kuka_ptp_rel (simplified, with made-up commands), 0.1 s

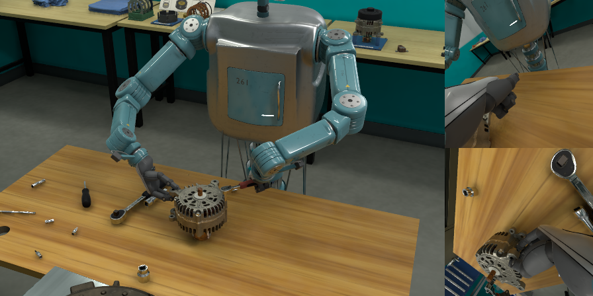R joints 52 34 -51 74 -79 62 -69, 563 -92 130, 13 99 1, 0 1 -100, 7, tips 18 37 123, 22 66 126, 4 53 121. L joints 80 24 -85 63 109 -92 -95, 472 149 97, -7 15 -99, 71 70 5, 0, tips 54 -100 78, 24 -43 57, 5 -40 54. Torso joints 288. Base. Camera 1671 512 958, -81 -33 -48, -37 93 -1

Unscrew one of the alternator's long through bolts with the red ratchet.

R: GRIP(0.4)
L: PTP_REL {A1 -1.35, A2 2.52, A3 0.44, A4 7.66, A5 -2.67, A6 8.17, A7 13.94}
